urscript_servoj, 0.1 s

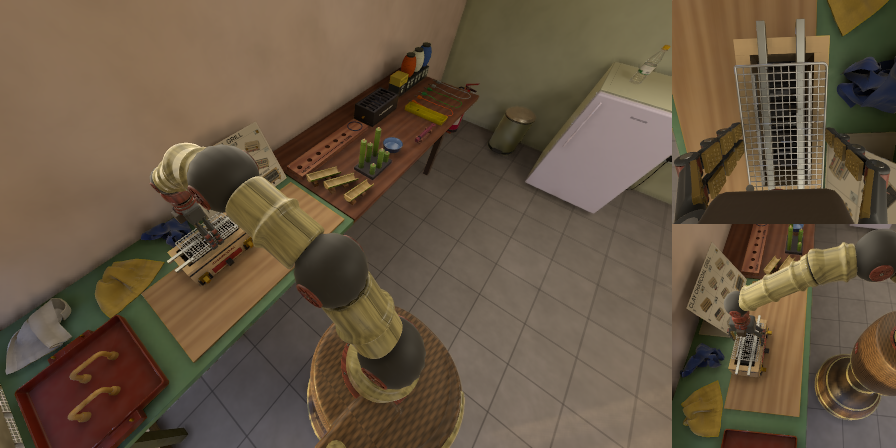R joints -12 39 24 64 0 53 -87, 733 152 146, -1 0 -100, 99 15 -1, 115. Torso joints 252. Base. Camera 37 146 953, 43 -38 -82, -66 -76 1
servoj([-0.2119, 0.6739, 0.4201, 1.1198, 0.0028, 0.9269, -1.5122])
rq_move(33)
set_torso([0.252])
set_base([0.000, 0.000, 0.0000])

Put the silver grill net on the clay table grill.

servoj([-0.2127, 0.6724, 0.4242, 1.1230, 0.0010, 0.9171, -1.5099])
rq_move(44)
